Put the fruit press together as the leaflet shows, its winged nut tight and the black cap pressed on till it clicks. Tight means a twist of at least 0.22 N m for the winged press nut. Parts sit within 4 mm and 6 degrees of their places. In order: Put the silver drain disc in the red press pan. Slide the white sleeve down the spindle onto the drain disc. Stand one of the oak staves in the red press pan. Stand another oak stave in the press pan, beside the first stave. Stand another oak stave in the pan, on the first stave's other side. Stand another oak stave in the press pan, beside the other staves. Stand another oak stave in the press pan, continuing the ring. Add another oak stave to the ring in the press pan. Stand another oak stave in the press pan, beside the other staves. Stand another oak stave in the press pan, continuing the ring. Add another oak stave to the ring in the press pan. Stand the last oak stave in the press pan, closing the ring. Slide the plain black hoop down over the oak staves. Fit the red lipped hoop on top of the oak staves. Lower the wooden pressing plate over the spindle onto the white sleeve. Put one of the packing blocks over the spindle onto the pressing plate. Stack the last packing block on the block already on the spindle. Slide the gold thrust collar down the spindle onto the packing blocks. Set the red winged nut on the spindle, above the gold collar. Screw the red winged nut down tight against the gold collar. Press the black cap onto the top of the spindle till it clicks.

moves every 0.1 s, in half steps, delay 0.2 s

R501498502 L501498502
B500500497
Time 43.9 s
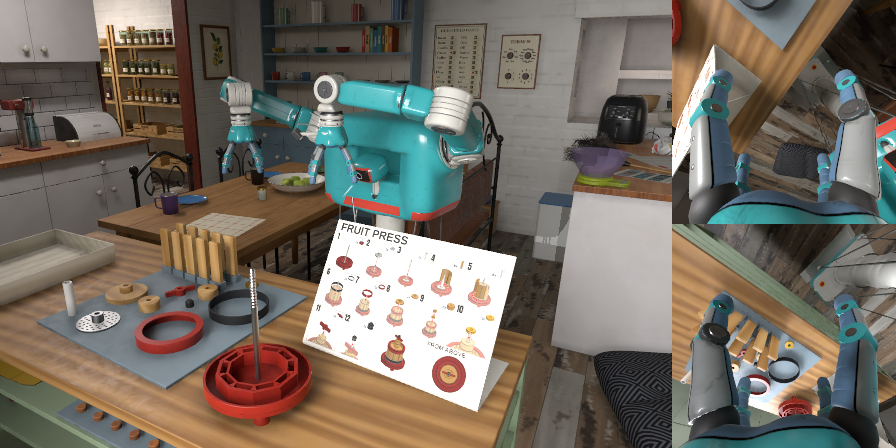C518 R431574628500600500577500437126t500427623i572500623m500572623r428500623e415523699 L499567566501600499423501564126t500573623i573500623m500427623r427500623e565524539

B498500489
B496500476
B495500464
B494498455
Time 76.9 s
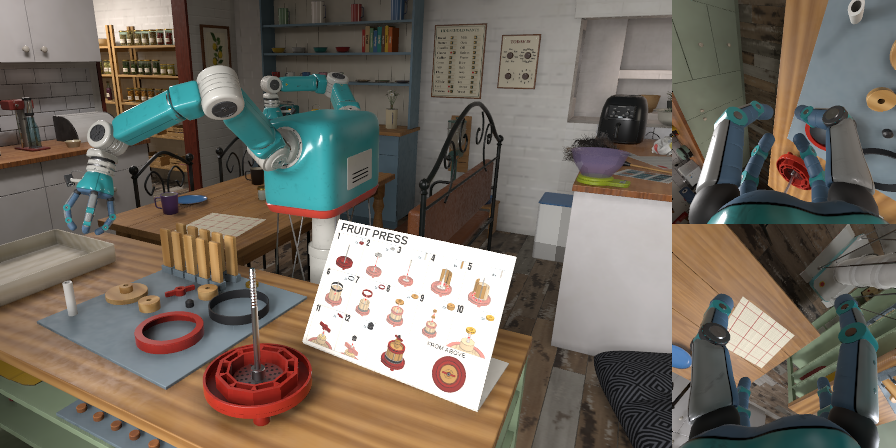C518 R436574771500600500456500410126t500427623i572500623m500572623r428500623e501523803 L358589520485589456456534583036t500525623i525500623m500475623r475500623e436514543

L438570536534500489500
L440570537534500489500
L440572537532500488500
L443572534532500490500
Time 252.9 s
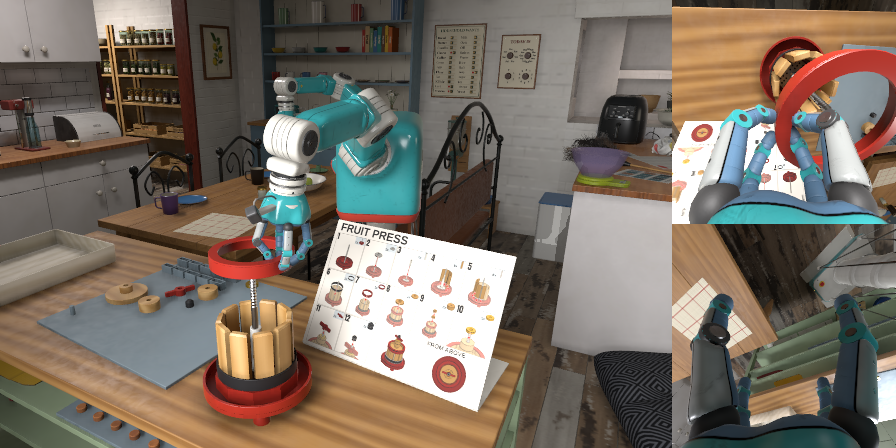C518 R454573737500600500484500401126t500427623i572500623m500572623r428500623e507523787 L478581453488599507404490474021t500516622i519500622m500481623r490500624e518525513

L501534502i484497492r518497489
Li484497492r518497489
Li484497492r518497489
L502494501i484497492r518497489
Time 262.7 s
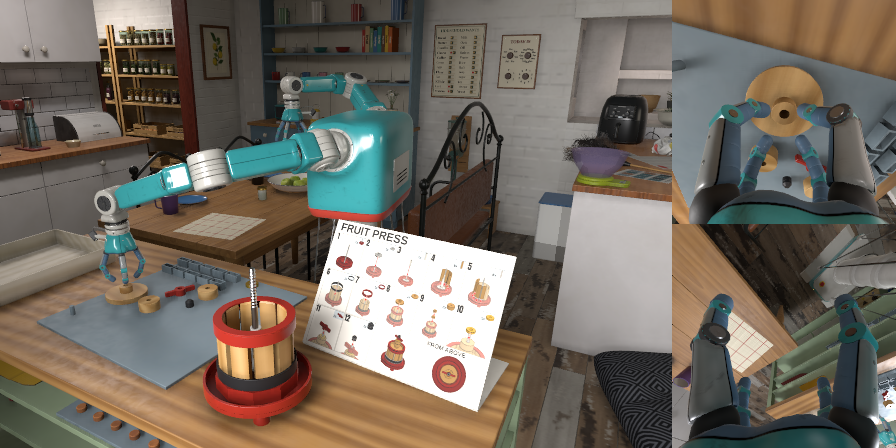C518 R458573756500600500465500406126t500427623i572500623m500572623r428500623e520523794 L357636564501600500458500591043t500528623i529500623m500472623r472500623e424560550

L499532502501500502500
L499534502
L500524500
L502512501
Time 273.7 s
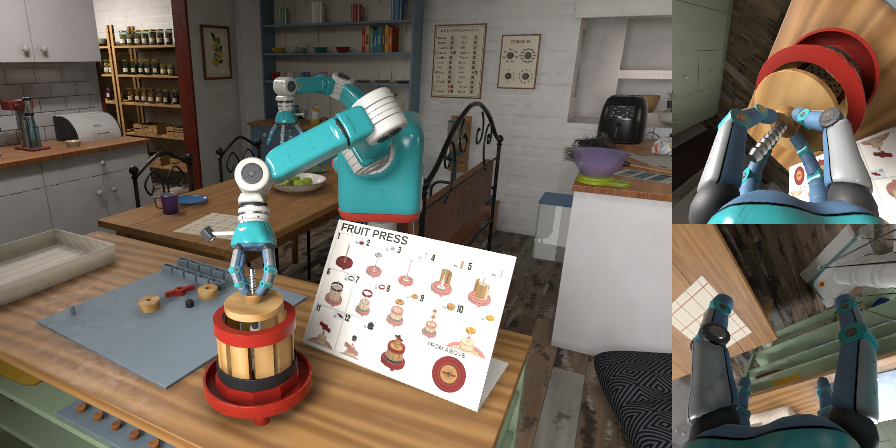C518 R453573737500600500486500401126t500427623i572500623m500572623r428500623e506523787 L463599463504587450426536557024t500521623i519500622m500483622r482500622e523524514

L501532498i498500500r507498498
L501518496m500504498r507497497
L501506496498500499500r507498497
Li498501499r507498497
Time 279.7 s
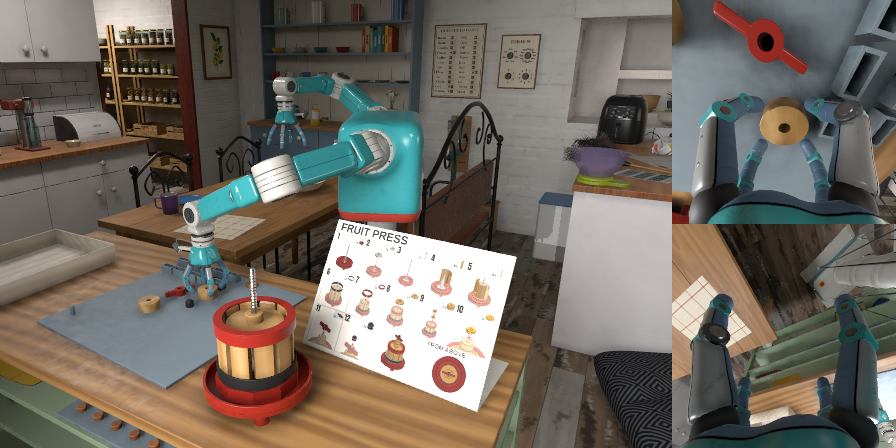C518 R453573737500600500486500401126t500427623i572500623m500572623r428500623e506523787 L413644563500600500457500590062t500538623i537500623m500463623r462500623e468560527

Lt500496500i496500500m500504500r504500500
Lt500495500i495500500m500505500r505500500
Lt500495500m500505500r505500500
Lt500495500i495500500m500505500r505500500
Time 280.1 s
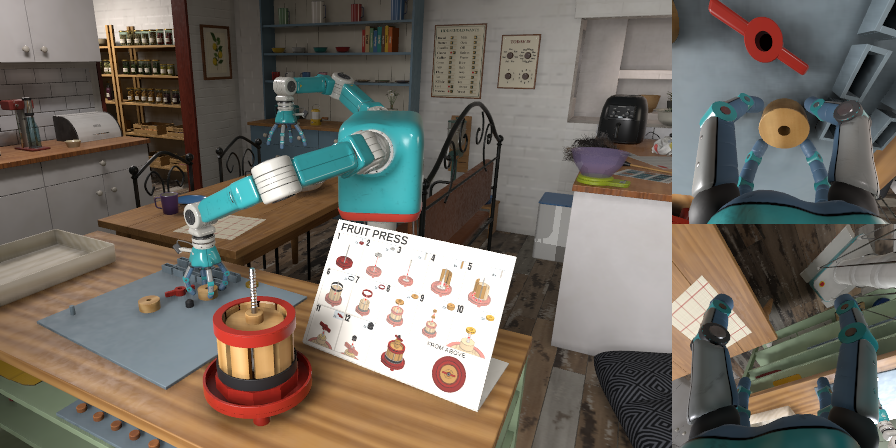C518 R453573737500600500486500401126t500427623i572500623m500572623r428500623e506523787 L413645563500600500458500591061t500537623i537500623m500463623r463500623e468560527

Lt500495500i496500500m500505500r505500500
Lt500495500i496500500m500505500r505500500
Lt500497499i496500499m500505499r505500499
Lt500491497i487500496m500514495r514500495
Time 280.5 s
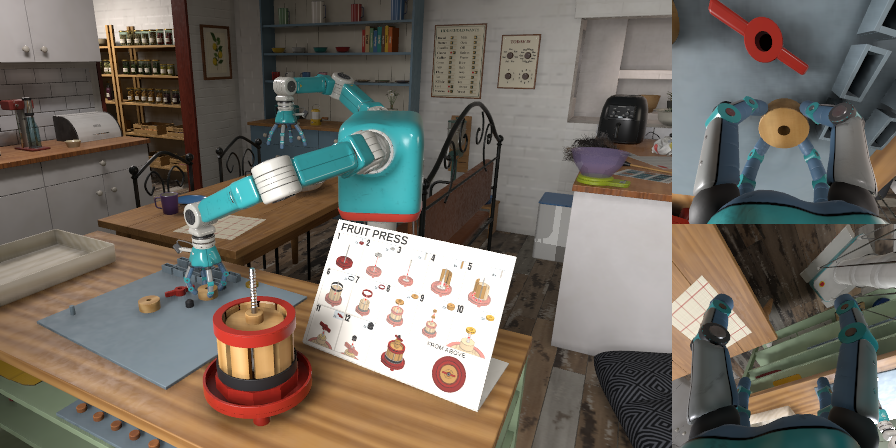C518 R453573737500600500486500401126t500427623i572500623m500572623r428500623e506523787 L413645563500600500458500591051t500532623i532500623m500468623r468500623e468560527

Lt500485494i478500492m500523491r523500491
Lt500483494i477500491m500524490r524500490
Lt500484494
hold
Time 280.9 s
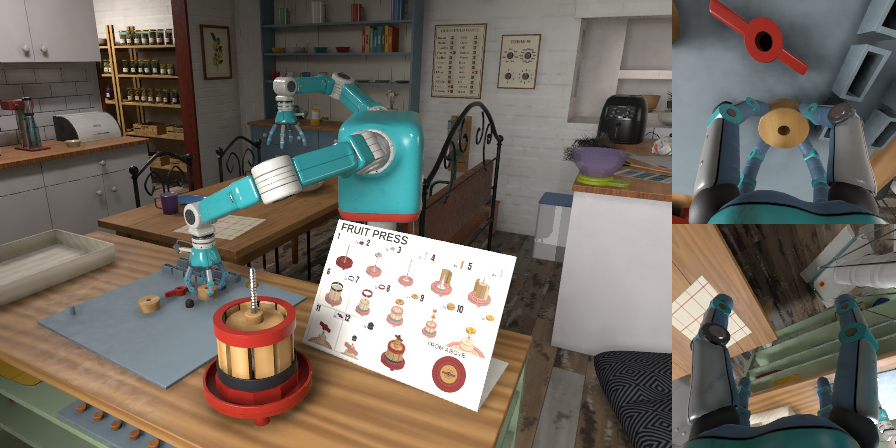C518 R453573737500600500486500401126t500427623i572500623m500572623r428500623e506523787 L413645563500600500458500591047t500530623i530500623m500469623r470500623e468560527

hold
hold
L502494501
L502470501
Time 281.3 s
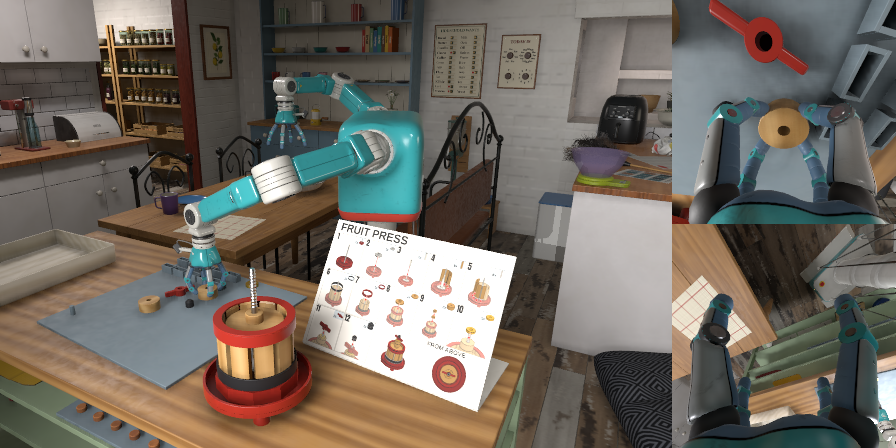C518 R453573737500600500486500401126t500427623i572500623m500572623r428500623e506523787 L413645563500600500458500591047t500530623i530500623m500470623r470500623e468560527

L504444495500498500500
L517428469500488500500
L532424445500478500500
L540424426500472500500
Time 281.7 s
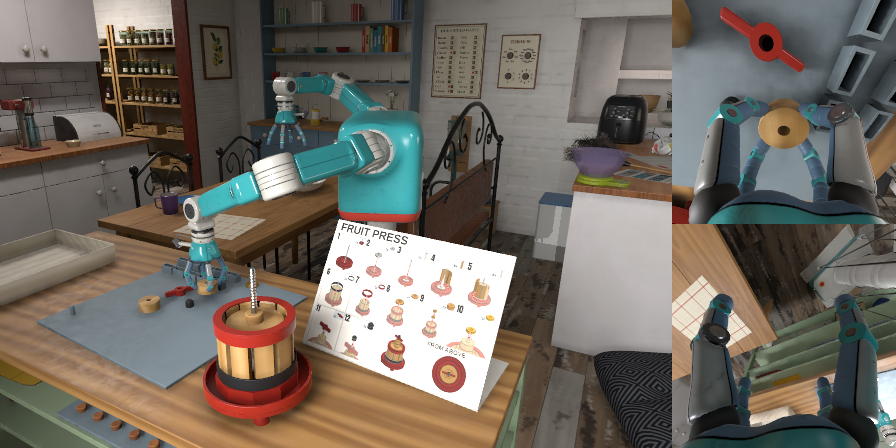C518 R453573737500600500486500401126t500427623i572500623m500572623r428500623e506523787 L413640563499600500457500591047t500530623i530500623m500470623r470500623e469557526

L543428421501470498500
L543428421501470498500
L543428421500468500500
L546428419500468500500
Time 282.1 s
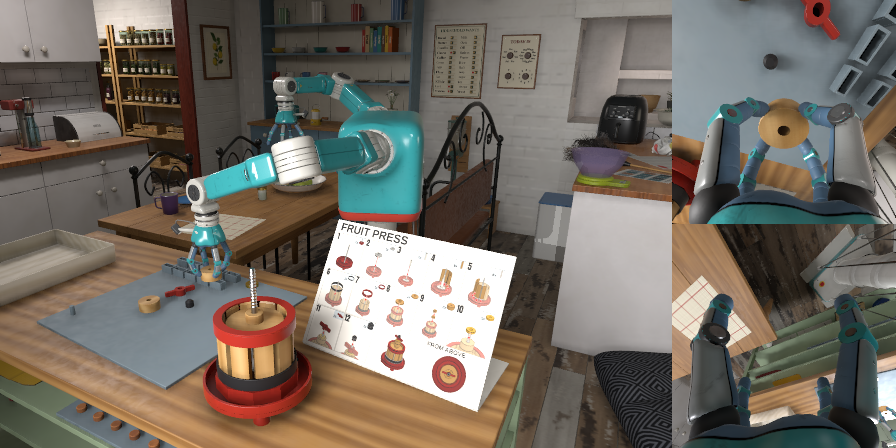C518 R453573737500600500486500401126t500427623i572500623m500572623r428500623e506523787 L421624549500600500441500581047t500530623i530500623m500470623r470500623e482546518

L546430419500470500500
L543430421500470500500
L543432421500470500500
L544434417500470500500
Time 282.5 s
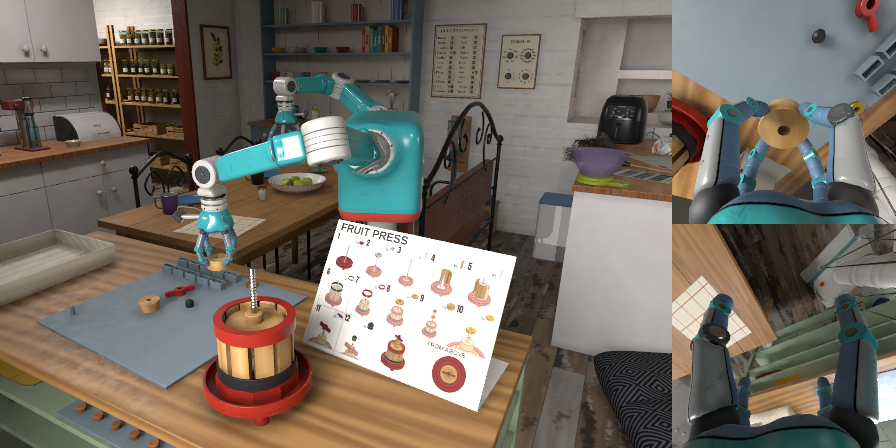C518 R453573737500600500486500401126t500427623i572500623m500572623r428500623e506523787 L429611534499600500426500567047t500530623i530500623m500470623r470500623e498535513

L548438412501468498500
L550446412501468498500
L550452410500470500500e547484503
L551456408498470499500e543490502
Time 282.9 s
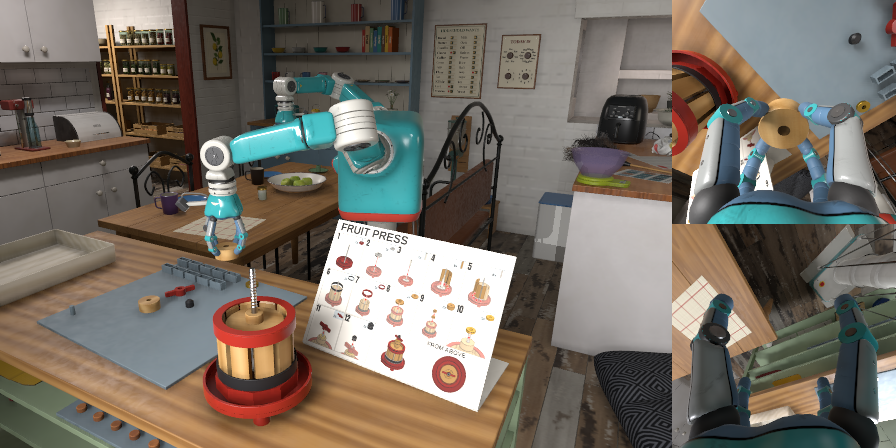C518 R453573737500600500486500401126t500427623i572500623m500572623r428500623e506523787 L439597517499600500412499548047t500530623i530500623m500470623r470500623e512528513

L552458407498468499500
L552460407500470500500
L552460405500470500500
L552460405500470500500
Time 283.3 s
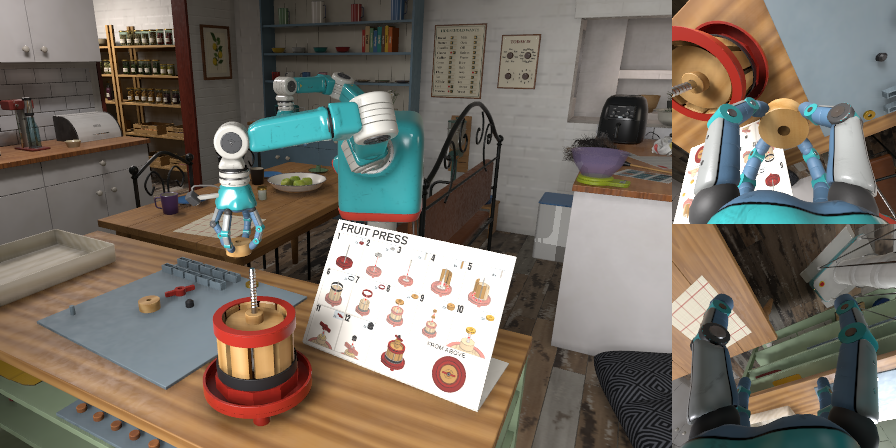C518 R453573737500600500486500401126t500427623i572500623m500572623r428500623e506523787 L450587497500600500404500526047t500530623i530500623m500470623r470500623e521525514

L551462408500470500500
L543466423498474499500
L533474443498480499500
L519484468500488500500
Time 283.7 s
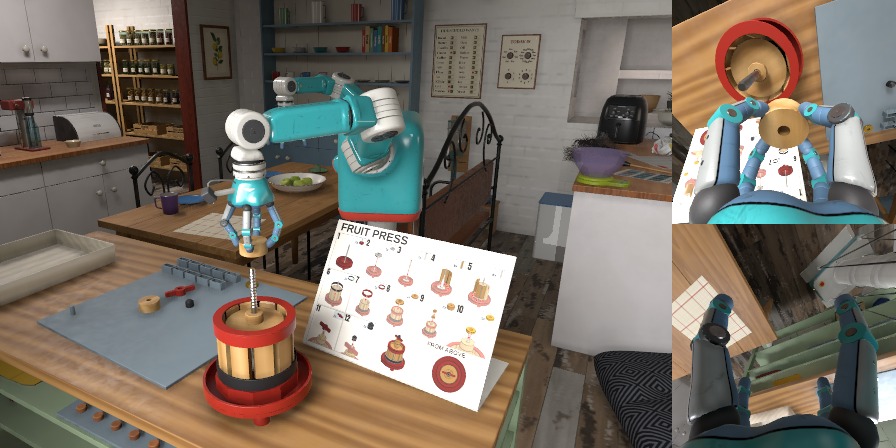C518 R453573737500600500486500401126t500427623i572500623m500572623r428500623e506523787 L463578474499600501400499501047t500530623i530500623m500470623r470500623e523523514

hold
L501498498498500499500
hold
hold
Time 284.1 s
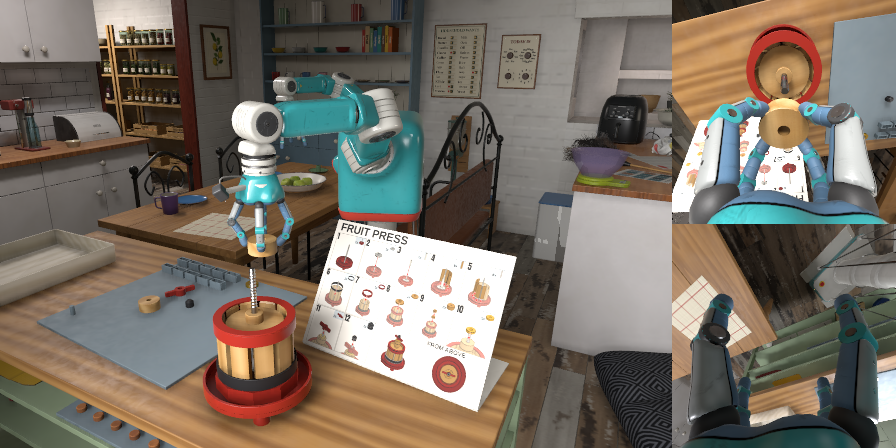C518 R453573737500600500486500401126t500427623i572500623m500572623r428500623e506523787 L467575467499600501400499491047t500530623i530500623m500470623r470500623e522524514

hold
L487508486
L474520474498500499500
L476524476
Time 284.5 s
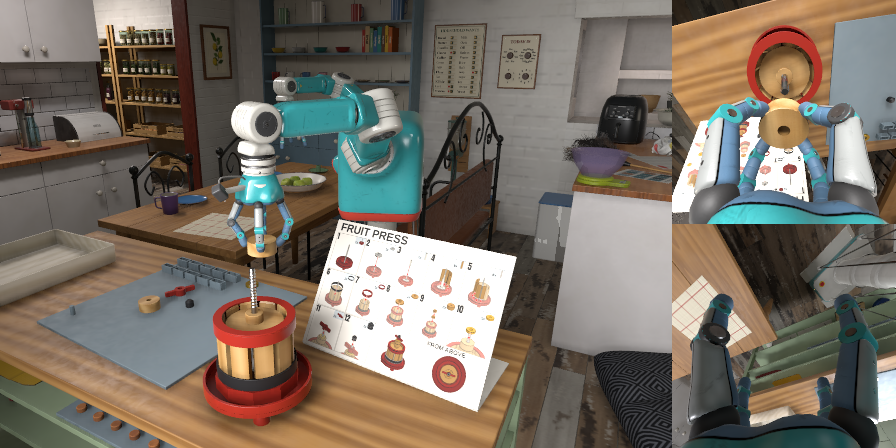C518 R453573737500600500486500401126t500427623i572500623m500572623r428500623e506523787 L467575466500600500400500491047t500530623i530500623m500470623r470500623e522524514

L487522486
L498518493
L501516498
L500520500
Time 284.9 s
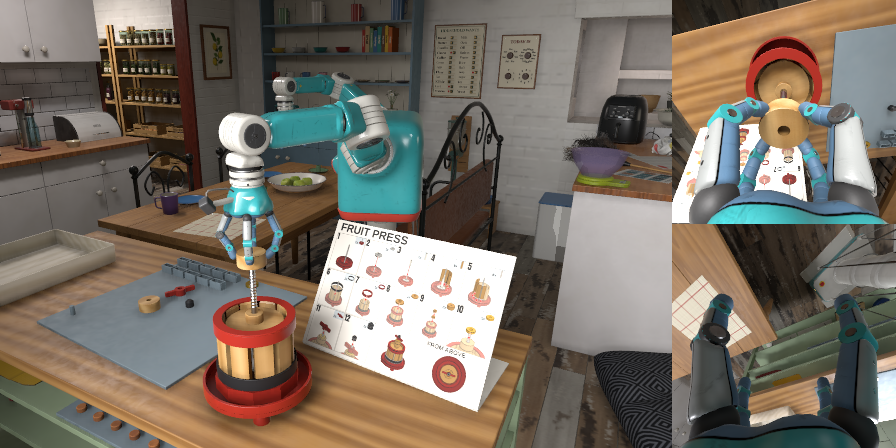C518 R453573737500600500486500401126t500427623i572500623m500572623r428500623e506523787 L462580462500600499400500491047t500530623i530500623m500470623r470500623e515527513

L500528500
L502544501
L502560501
L502566499
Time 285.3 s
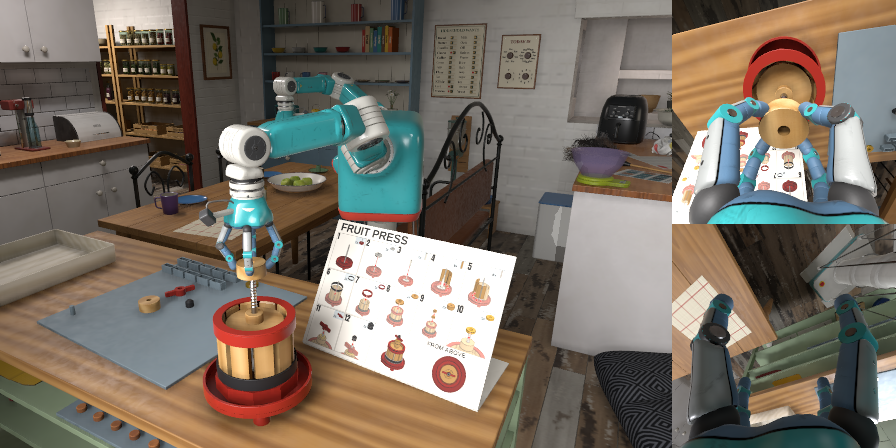C518 R453573737500600500486500401126t500427623i572500623m500572623r428500623e506523787 L462585462500600499400500491047t500530623i530500623m500470623r470500623e514528512

L500564500
L500548500
L502530501
L502514501
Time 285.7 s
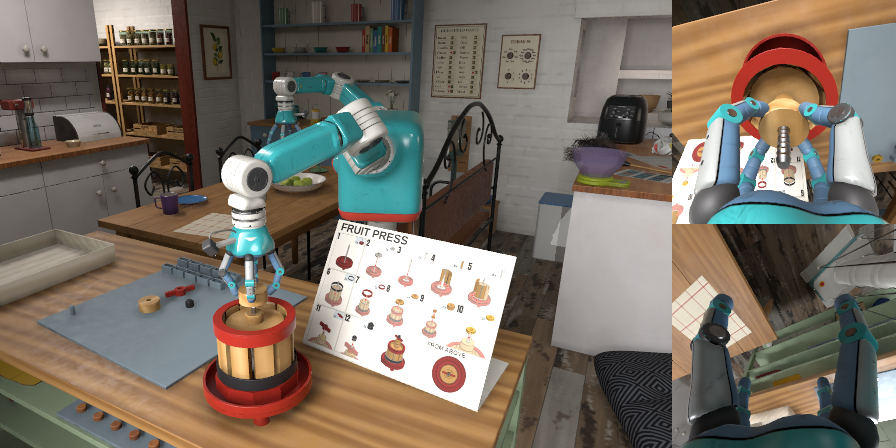C518 R453573737500600500486500401126t500427623i572500623m500572623r428500623e506523787 L462599462500600499400500491047t500530623i530500623m500470623r470500623e513530512

hold
hold
hold
Lt500488496i483500494m501517494r517500494
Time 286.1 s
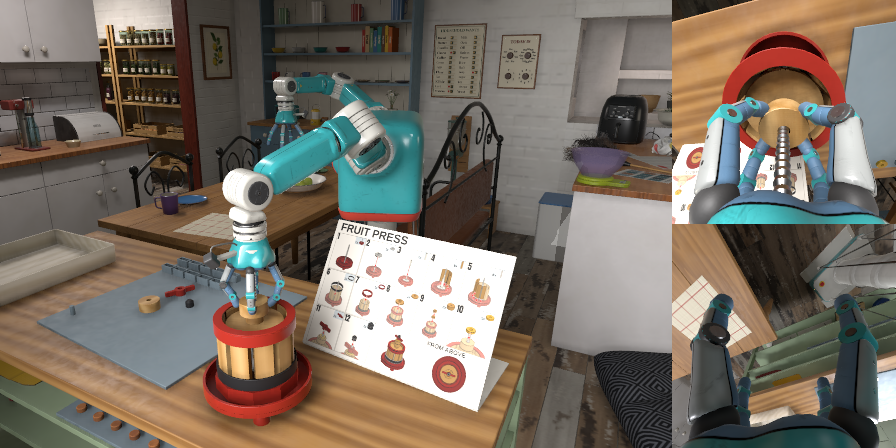C518 R453573737500600500486500401126t500427623i572500623m500572623r428500623e506523787 L462603462500600499400500491047t500530623i530500623m500470623r470500623e512530512

Lt500496499i494500499m500506499r506500499
Lt500501500i501500500m500499500r499500500
Lt500502500i502500500m500498500r498500500
Lt500503500i503500500m500497500r497500500
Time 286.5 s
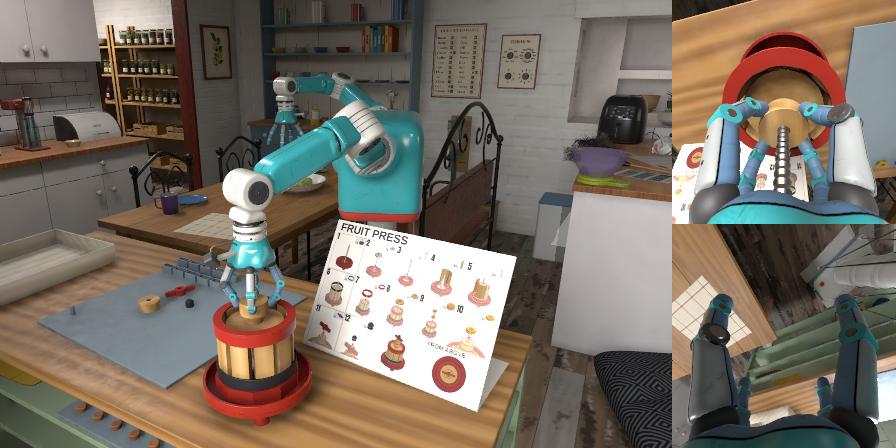C518 R453573737500600500486500401126t500427623i572500623m500572623r428500623e506523787 L462603462500600499400500491047t500530623i530500623m500469623r470500623e512530512

Lt500504500i504500500m500496500r496500500
Lt500505500i505500500m500495500r495500500
hold
Lm500498500
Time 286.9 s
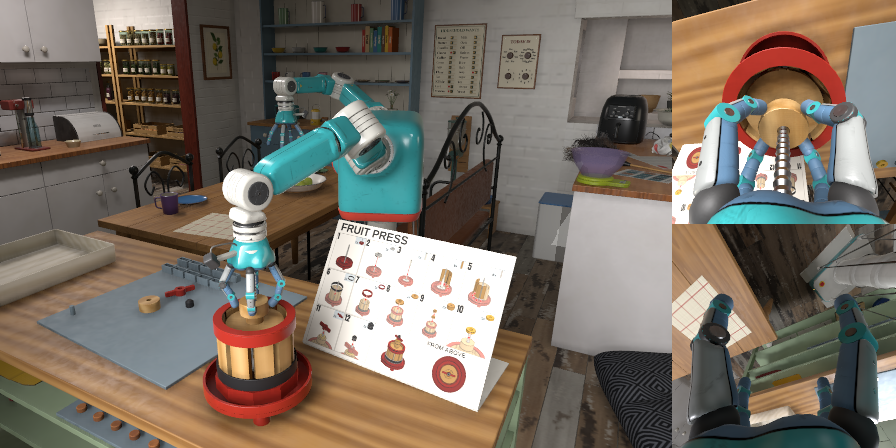C518 R453573737500600500486500401126t500427623i572500623m500572623r428500623e506523787 L462604462500600499400500491054t500534623i534500623m500466623r466500623e512530512

hold
hold
hold
L501494498
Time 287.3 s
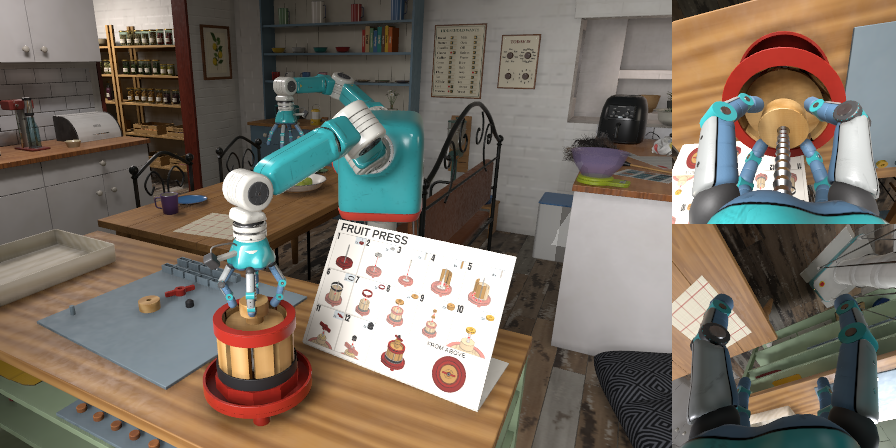C518 R453573737500600500486500401126t500427623i572500623m500572623r428500623e506523787 L462604462500600499400500491061t500537623i537500623m500463623r463500623e512530512

L501468498
L502440501
L501412502
L498402506
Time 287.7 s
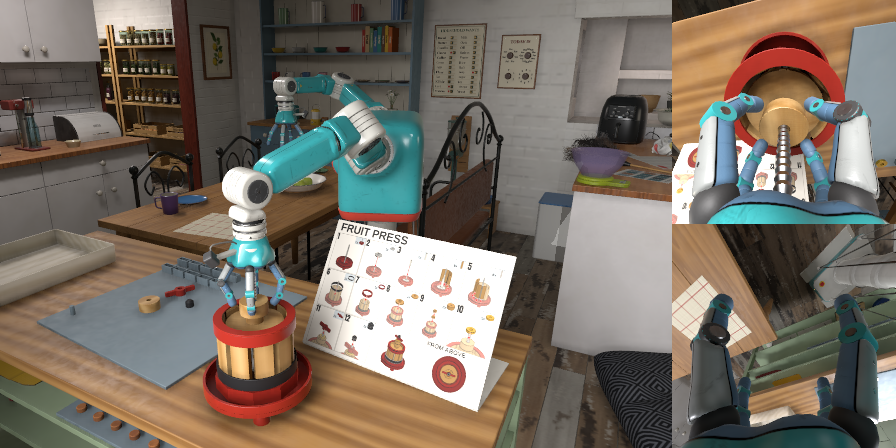C518 R453573737500600500486500401126t500427623i572500623m500572623r428500623e506523787 L462603462500600499400500491061t500537623i537500623m500463623r462500623e512530512

L479428521
L459468542
L441506560
L435530569
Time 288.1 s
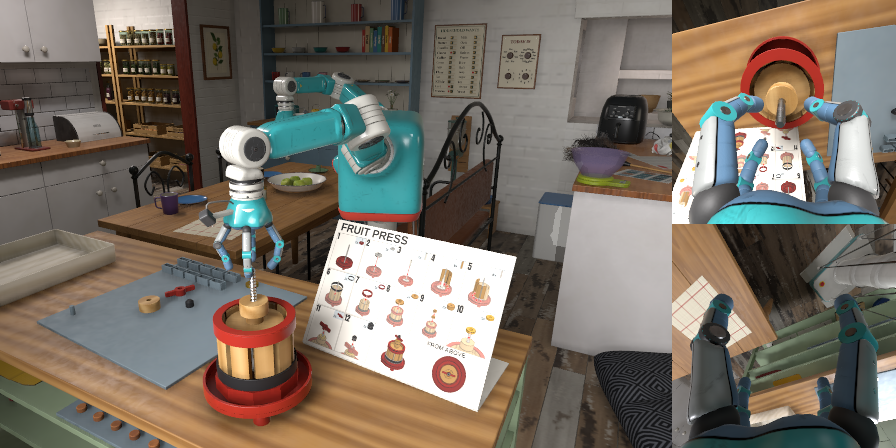C518 R453573737500600500486500401126t500427623i572500623m500572623r428500623e506523787 L461584464500600499400499491061t500537623i538500623m500463623r462500623e515527513

L432542570
L430544572
L432544572
L432544572
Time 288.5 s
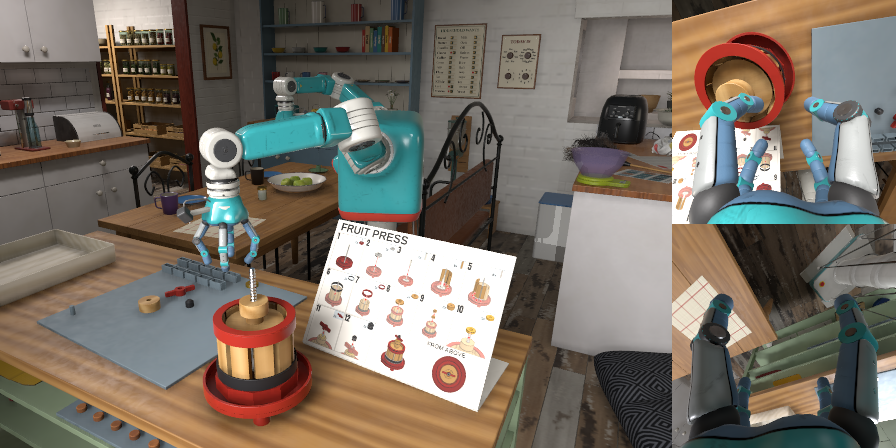C518 R453573737500600500486500401126t500427623i572500623m500572623r428500623e506523787 L447589477500600499400500491061t500537623i538500623m500463623r462500623e510529512

L432544570502500501500
L432544572
L432542570e440526512
L431544574
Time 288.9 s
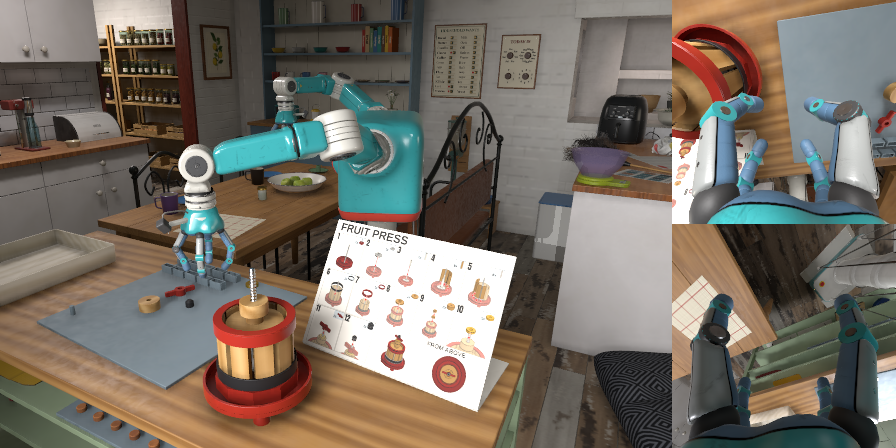C518 R453573737500600500486500401126t500427623i572500623m500572623r428500623e506523787 L434597491500600499400500491061t500537623i538500623m500463623r462500623e501535512

L432540572
L432544572
L432542570
L434542571
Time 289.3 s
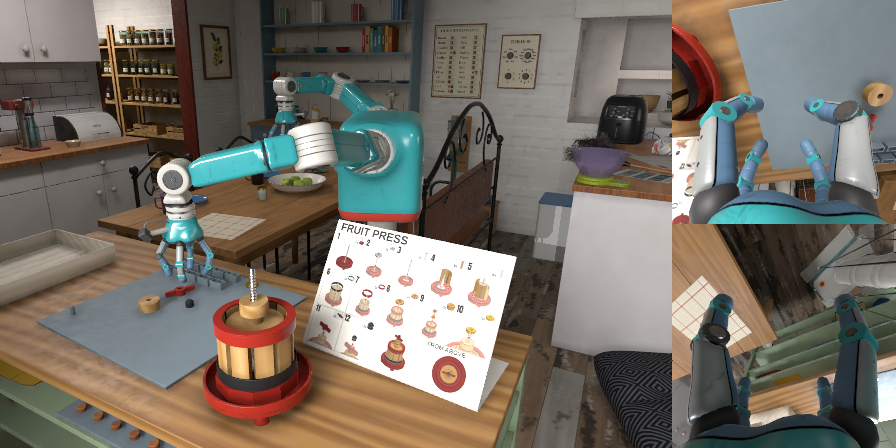C518 R453573737500600500486500401126t500427623i572500623m500572623r428500623e506523787 L416608508500600499400500491061t500537623i538500623m500463623r462500623e487541516

L434542571
L432544572502500501500
L432544572
L432544572
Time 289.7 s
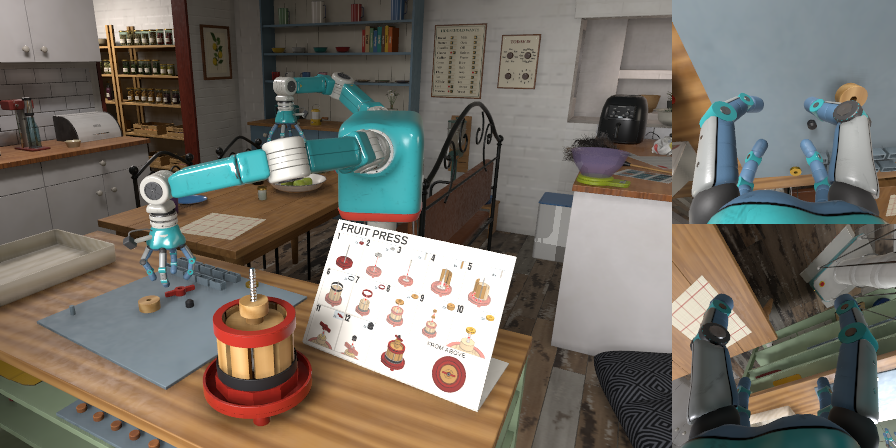C518 R453573737500600500486500401126t500427623i572500623m500572623r428500623e506523787 L401618523500600499400500491061t500537623i538500623m500463623r462500623e472549523

L434544571
L438546565
L456550546
L478550525
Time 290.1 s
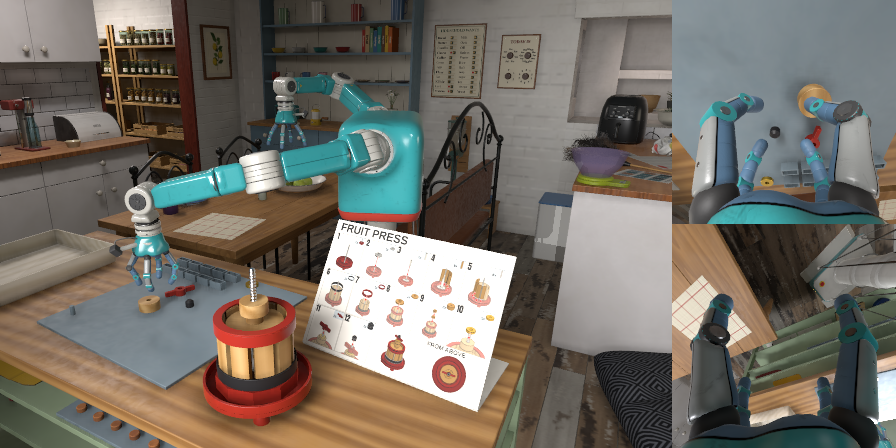C518 R453573737500600500486500401126t500427623i572500623m500572623r428500623e506523787 L386628539501600500400501491061t500537623i538500623m500463623r462500623e457559539

L494530507
L499508502
hold
hold
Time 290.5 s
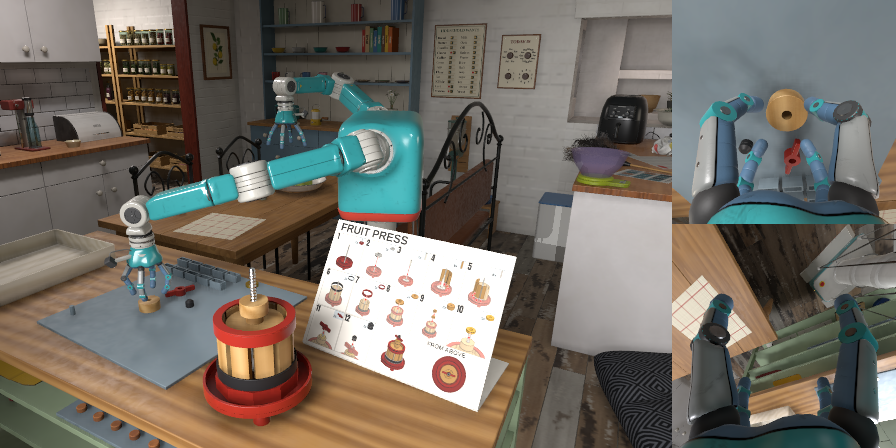C518 R453573737500600500486500401126t500427623i572500623m500572623r428500623e506523787 L379638545500600500400500492061t500537623i538500623m500463623r462500623e449567552

hold
hold
hold
L500482500
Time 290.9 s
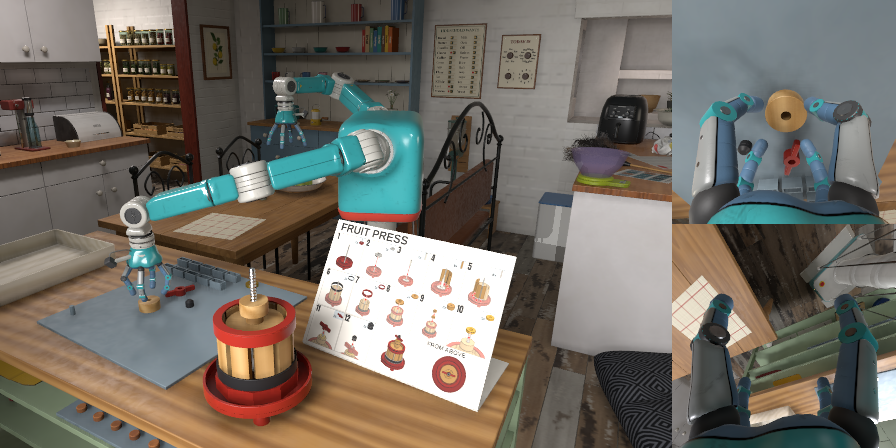C518 R453573737500600500486500401126t500427623i572500623m500572623r428500623e506523787 L379638546500600500400500491061t500537623i538500623m500463623r462500623e449567552

L498472499
L501486498
L502510499501498498500
L502512501
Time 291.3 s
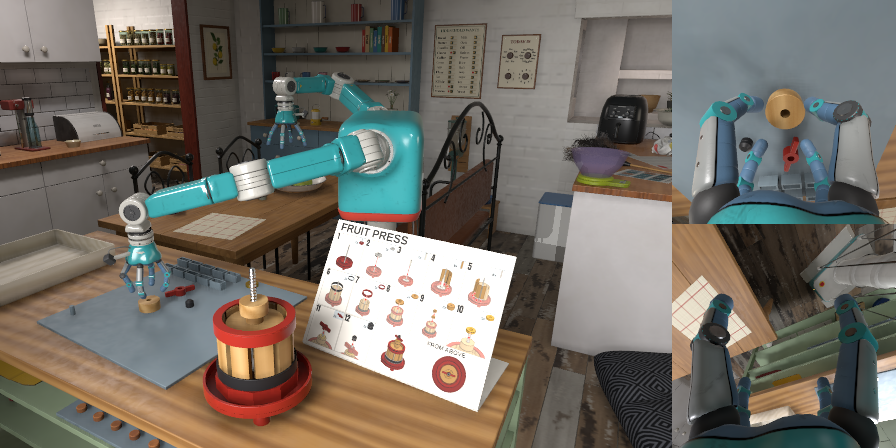C518 R453573737500600500486500401126t500427623i572500623m500572623r428500623e506523787 L379635545500600500400500491061t500537623i538500623m500463623r462500623e449566552

hold
hold
L502498499
hold
